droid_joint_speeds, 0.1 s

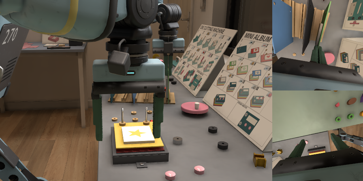R joints 118 78 -100 122 -94 84 -48, 398 -383 144, 0 -1 -100, -100 -3 0, 87. L joints 118 33 -104 84 -89 76 -48, 576 192 120, 4 0 -100, 98 -17 4, 2. Torso joints 417. Base. Camera 373 -842 348, 8 96 -27, 100 -8 0

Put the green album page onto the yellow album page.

[0.00, 0.00, 0.00, 0.00, 0.00, 0.00, 0.00, 0.18, 0.26, 0.02, 0.15, 0.06, 0.18, 0.31, 0.01, 1.00, 0.000, 0.000, 0.000, 0.00]
